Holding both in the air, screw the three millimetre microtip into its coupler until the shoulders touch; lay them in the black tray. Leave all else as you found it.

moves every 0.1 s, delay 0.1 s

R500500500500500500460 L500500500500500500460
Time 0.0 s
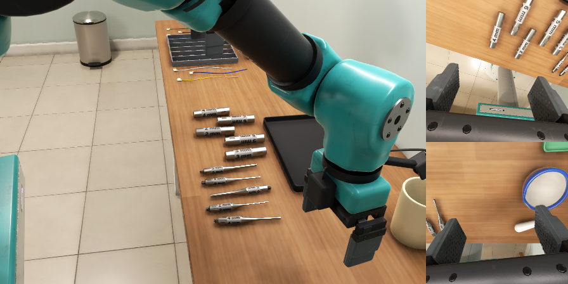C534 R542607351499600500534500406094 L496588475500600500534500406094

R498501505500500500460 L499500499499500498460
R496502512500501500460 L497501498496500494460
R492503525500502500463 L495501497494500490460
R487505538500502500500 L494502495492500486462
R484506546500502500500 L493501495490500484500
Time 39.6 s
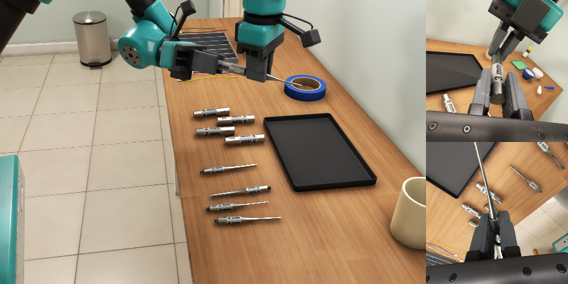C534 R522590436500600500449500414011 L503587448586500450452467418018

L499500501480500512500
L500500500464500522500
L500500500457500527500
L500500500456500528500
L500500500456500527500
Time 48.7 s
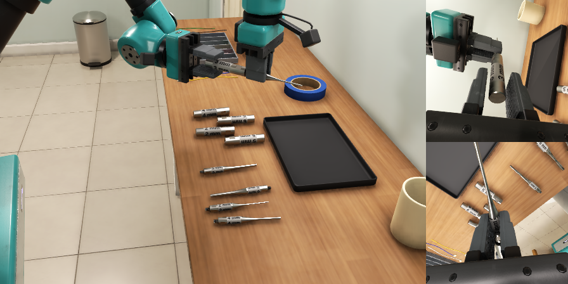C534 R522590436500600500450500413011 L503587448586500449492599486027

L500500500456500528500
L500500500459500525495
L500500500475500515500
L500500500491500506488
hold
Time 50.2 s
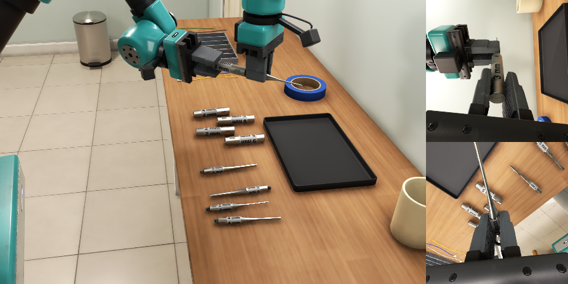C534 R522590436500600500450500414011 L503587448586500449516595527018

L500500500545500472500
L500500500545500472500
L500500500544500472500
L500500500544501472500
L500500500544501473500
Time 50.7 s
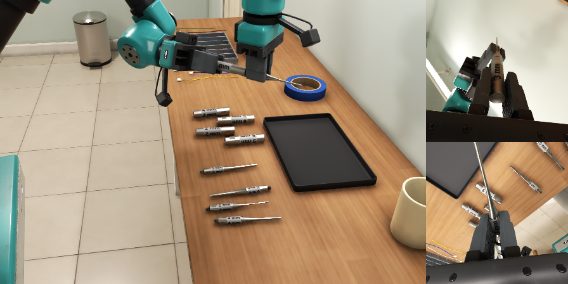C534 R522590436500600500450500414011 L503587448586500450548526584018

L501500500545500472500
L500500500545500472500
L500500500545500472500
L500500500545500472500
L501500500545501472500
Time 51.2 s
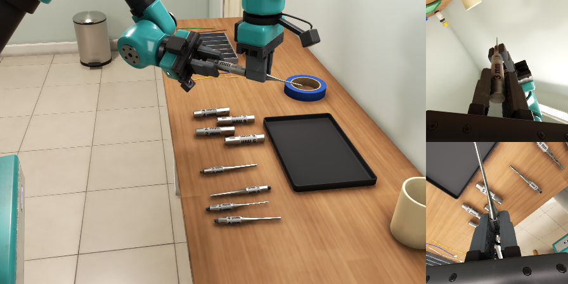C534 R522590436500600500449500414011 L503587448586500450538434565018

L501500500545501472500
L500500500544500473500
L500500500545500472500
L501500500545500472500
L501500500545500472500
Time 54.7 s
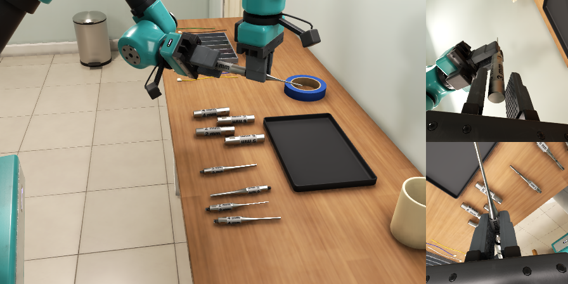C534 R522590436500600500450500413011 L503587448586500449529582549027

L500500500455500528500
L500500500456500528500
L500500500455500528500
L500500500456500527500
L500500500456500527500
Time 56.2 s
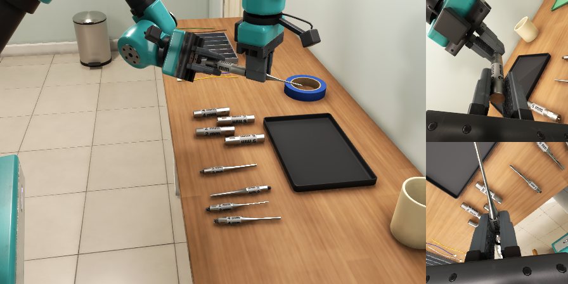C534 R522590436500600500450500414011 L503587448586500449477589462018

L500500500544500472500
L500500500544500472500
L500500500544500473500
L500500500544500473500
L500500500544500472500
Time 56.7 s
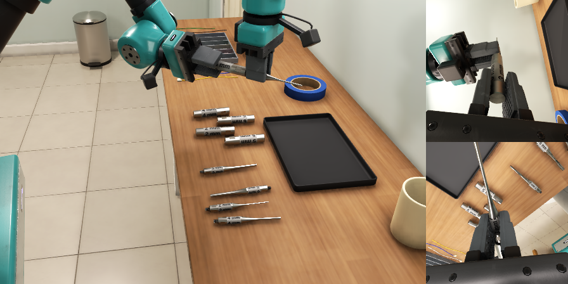C534 R522590436500600500450500414011 L503587448586500450525587543018

L500500500544501473500
L500500500544501473500
L500500500544500473500
L500500500544500472500
L500500500544501472500
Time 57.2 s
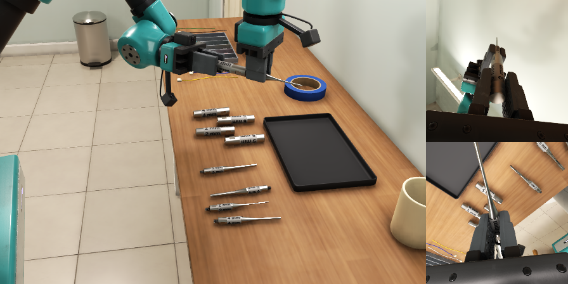C534 R522590436500600500450500414011 L503587448587500450550508586018

L500500500545501472500
L500500500544500473500
L500500500543500473500
L501500500544500473500
L500500500544501473500
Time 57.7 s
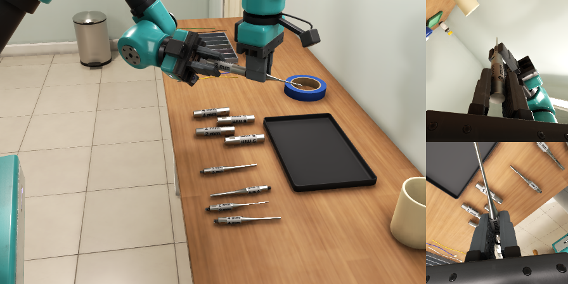C534 R522590436500600500449500414011 L503587448586500450531422554018

L500500500544501473500
L500500500545500472500
L501500500544500472500
L501500500544500473500
L500500500544500473500
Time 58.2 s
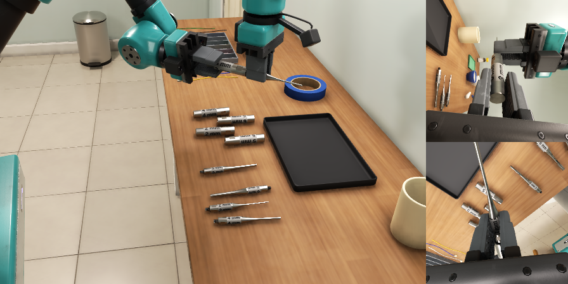C534 R522590436500600500449500414011 L503587448586500450485404475018

L500500500539500476500
L500500500528500483500
L500499500522500487500
L500499500519500488500
L501500500518501488500
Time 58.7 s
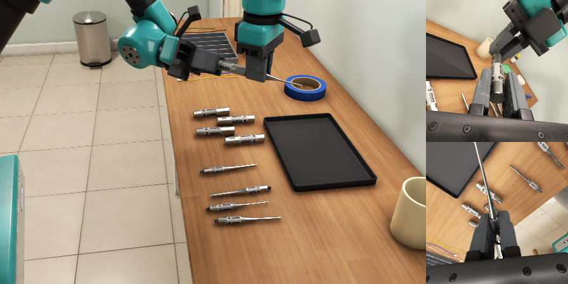C534 R522590436500600501449500414011 L503587448586500450458445428018

L500500500519501488500
L500500500515500491500
hold
hold
hold
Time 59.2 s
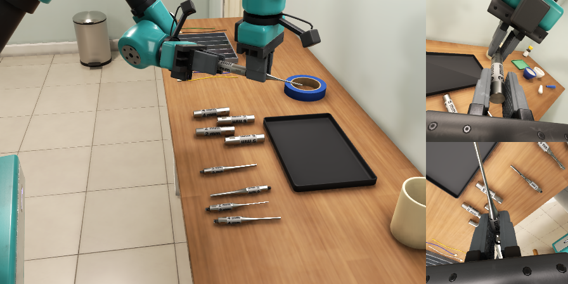C534 R522590436500600501450501414011 L503587448586500449452469418019

L500500500501500499516
hold
L500500500500500500500
hold
R504500498 L497500502
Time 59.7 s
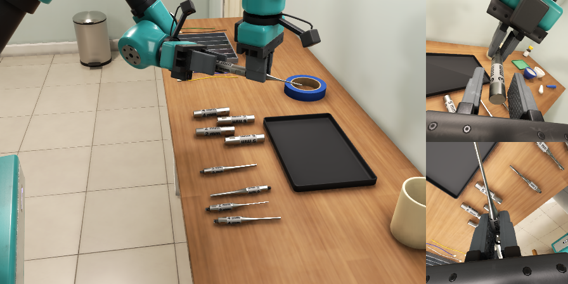C534 R522590436500600500450500413011 L503587448586500449452470418034

R511500494 L491500506
R519505492500505500500 L481500512
R525513495500512500500 L470499519
R527519499500516500500 L463500523
R527521501500518500500 L461500524
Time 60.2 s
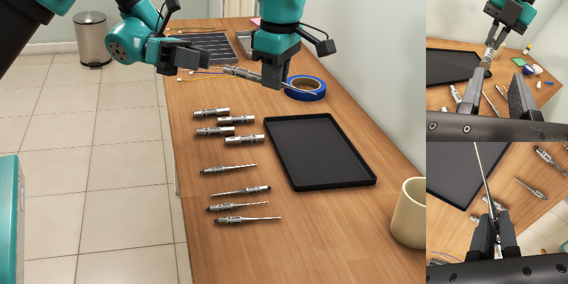C534 R531594434500600500440500420011 L493587454586500450452470418034

R526522501500519500500 L467500520
R526523501500519500500 L476500515
R524523501500519500500 L487500508
R522524502500519500500 L495500503
R521526502501519500500
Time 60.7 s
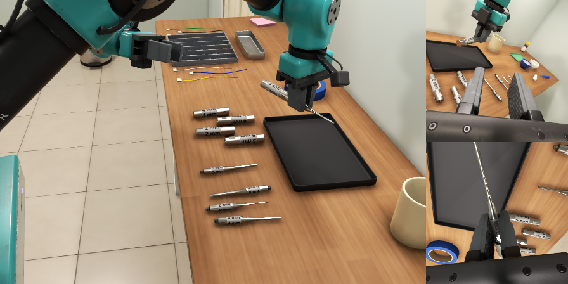C534 R545606435500600499416499446011 L480587462586500450452470418034

R520527501501519500500
R518528501500518500500
R516529501500518500500
R512526501500516500500
R508519501500512499500
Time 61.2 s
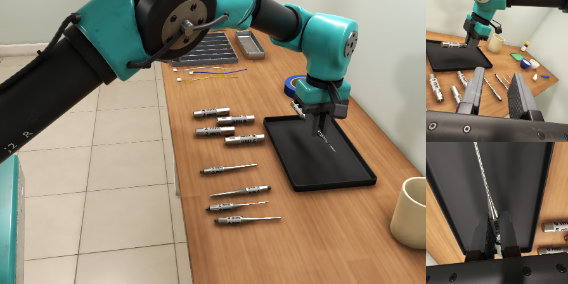C534 R555622436499600500402499479011 L480587462586500449452470418034

R505511500501507499500
hold
hold
R500499501500500500500
R500500500
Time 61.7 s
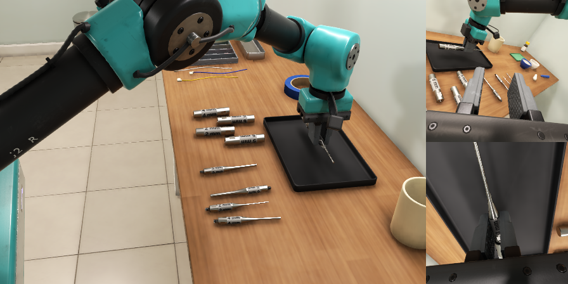C534 R556626436500600500401500487011 L480587462586500449452470418034

hold
hold
R500504500
R500510500
R500515500
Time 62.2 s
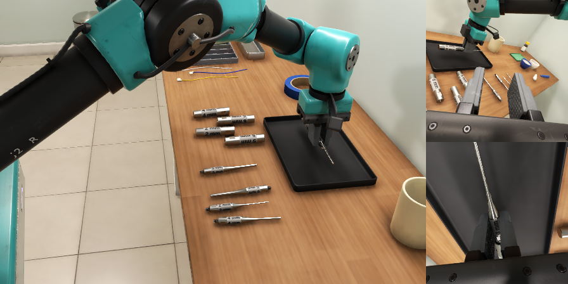C534 R556627436500600500401500487011 L480587462586500449452470418034

R500515501
R500511501
R500507500
R500504500
R500503500
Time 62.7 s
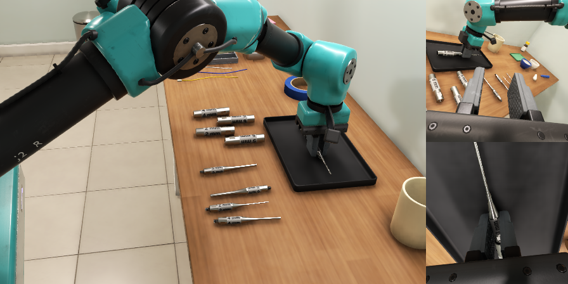C534 R556634436500600500401500487011 L480587462586500449452470418034

R500502500
hold
hold
R500500500500500500510
R500500500500500500508
hold
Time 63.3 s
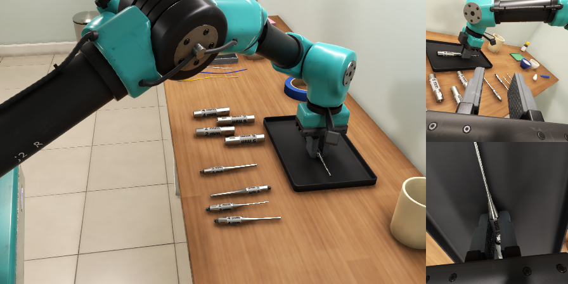C534 R556634436500600500401500487013 L480587462586500449452470418034

hold
R500496500
R500489500
R497479502500500500540
R493471506
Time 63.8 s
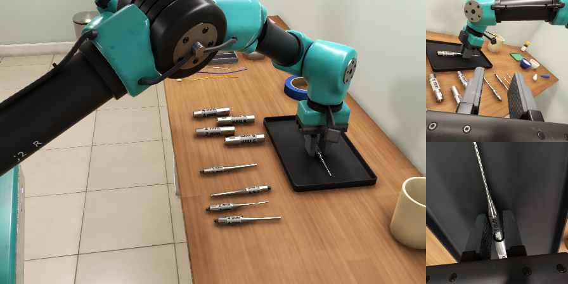C534 R556632436500600500401500487019 L480587462586500449452470418034

R486465512
R480460518
R476460521
R476460521
R479466518
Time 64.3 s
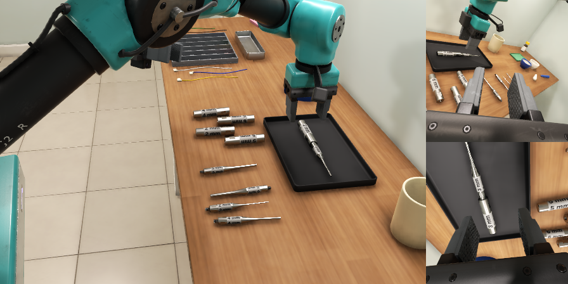C534 R548613443500600500401500487059 L480587462586500449452470418034

R485476513
R492488508
R497495503
hold
hold
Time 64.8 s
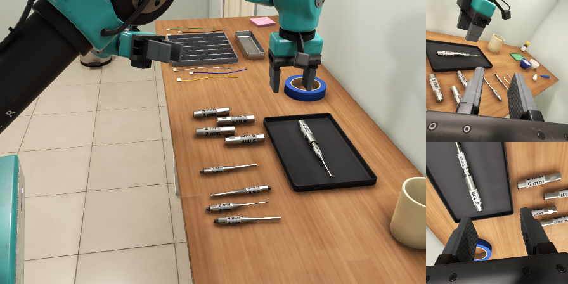C534 R541602449500600500401500487059 L480587462586500449452470418034

hold
hold
hold
hold
hold
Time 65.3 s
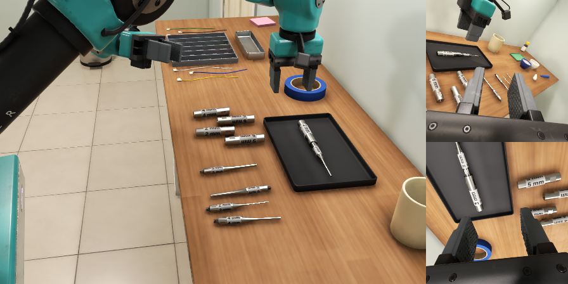C534 R541602449500600500401500487059 L480587462586500449452470418034

hold
hold
hold
hold
hold
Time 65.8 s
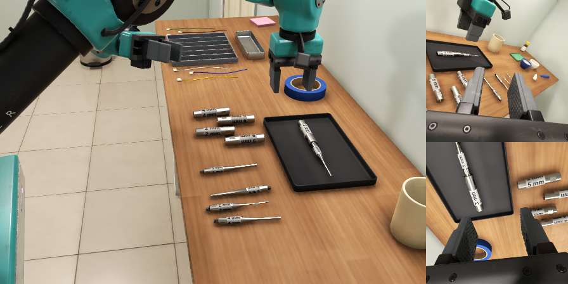C534 R541602449500600500401500487059 L480587462586500449452470418034

done
